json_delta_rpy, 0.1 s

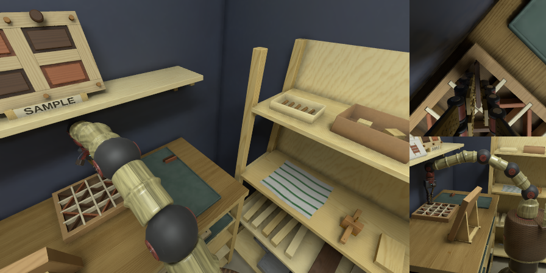R 787 -232 68, 4 -10 -99, -91 -41 1, 7. Base. Camera 22 112 774, 38 -71 -59, -88 -48 1

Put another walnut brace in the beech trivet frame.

{"arm": {"position": {"x": 0.1, "y": -0.8, "z": -1.1}, "rotation": {"roll": 1.6, "pitch": 0.3, "yaw": 0.0}, "grip": 0.00}}
